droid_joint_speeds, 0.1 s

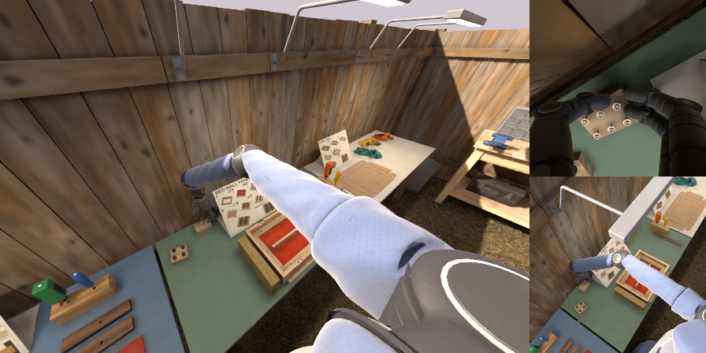R joints 82 4 -127 46 -56 18 -105, 962 -62 27, 0 0 -100, -41 -91 0, 19, tips 0 -22 159, 15 20 160, -15 20 160. Torso joints 897. Base. Camera 137 -44 927, 70 -38 -60, -47 -88 0

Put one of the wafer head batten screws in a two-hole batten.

[0.00, 0.00, 0.00, 0.00, 0.00, 0.00, 0.00, 0.94, 0.000, 0.000, 0.000, 0.000, -0.010, 0.000, 0.000, -0.010, 0.000, 0.000, 0.000, 0.000, 0.00]
